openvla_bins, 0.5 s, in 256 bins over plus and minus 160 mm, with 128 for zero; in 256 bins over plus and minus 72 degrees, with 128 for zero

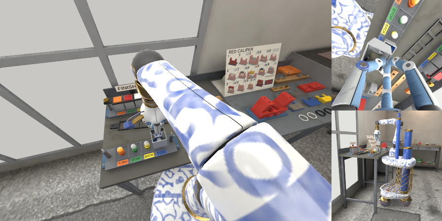R -35 67 451, 1 64 77, -22 -75 62, 0, tips 0 -9 146, 7 4 146, -6 4 145. Base. Head 0 50. Camera 1440, 0 -64 -77

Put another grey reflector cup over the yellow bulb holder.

101 122 133 129 129 126 7 128 128 128 128 128 128 128 128 128 128 128 128 128 128
